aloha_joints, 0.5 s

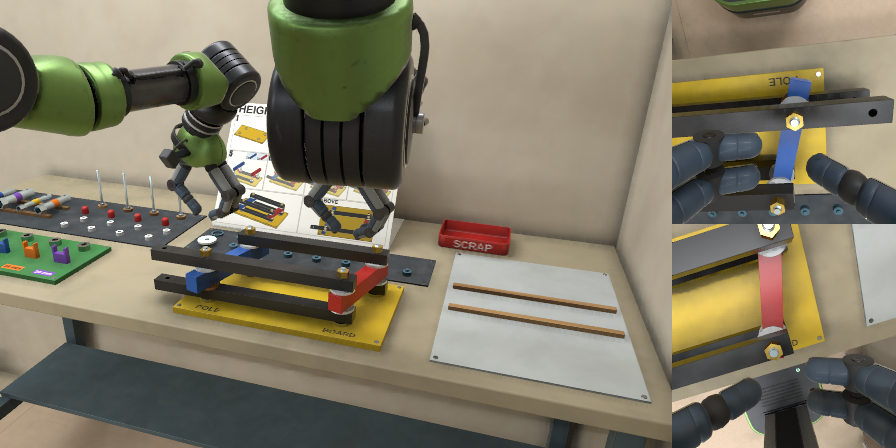R joints -6 12 81 35 -83 105, 552 -122 163, -2 -7 -100, -19 -98 7, 27, tips 0 -23 129, 12 22 130, -12 22 130. L joints -19 16 75 -36 -95 -84, 552 118 162, -1 -7 -100, 19 98 -7, 28, tips 0 23 130, 12 -22 131, -12 -22 131. Torso joints 833. Base. Camera -201 -324 496, 89 26 -38, 29 -96 2
[-0.329, 0.282, 1.310, -0.627, -1.663, -1.472, 0.22, 0.000, 0.023, 0.130, 0.012, -0.022, 0.131, -0.012, -0.022, 0.131, -0.098, 0.215, 1.406, 0.604, -1.442, 1.839, 0.22, 0.000, -0.023, 0.129, 0.012, 0.022, 0.130, -0.012, 0.022, 0.130, 0.833, 0.000, 0.000, 0.000]

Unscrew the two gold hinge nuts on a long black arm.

[-0.304, 0.184, 1.334, -0.556, -1.195, -2.037, 0.22, 0.000, 0.023, 0.130, 0.012, -0.023, 0.130, -0.012, -0.023, 0.130, -0.162, 0.142, 1.387, 0.350, -0.995, 2.512, 0.21, 0.000, -0.023, 0.129, 0.012, 0.021, 0.130, -0.012, 0.021, 0.130, 0.833, 0.000, 0.000, 0.000]
